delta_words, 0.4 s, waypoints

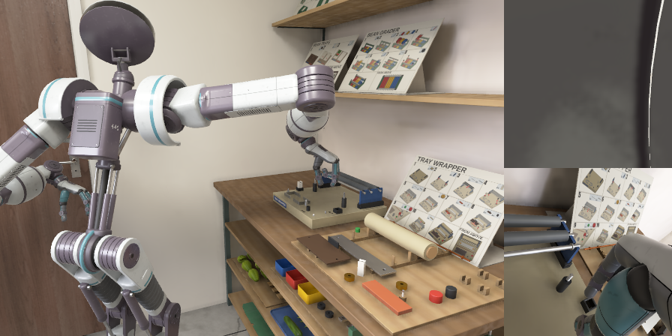R 302 421 1445, 2 100 0, 87 -1 -50, 15, tips 21 33 153, 23 83 155, 9 54 93. L -773 553 1471, 17 89 -43, -98 19 2, 93, tips 21 -1 153, 30 -115 154, 6 -115 154. Base. Camera 1397, -1 24 97, 100 2 0

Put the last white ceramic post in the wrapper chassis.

R right 22 down 12 near 135 cw 26 open 1t500500500i499500500m500499500 L right 0 tipaway 0 close 1t500500500i500500500m500500500 B500500500
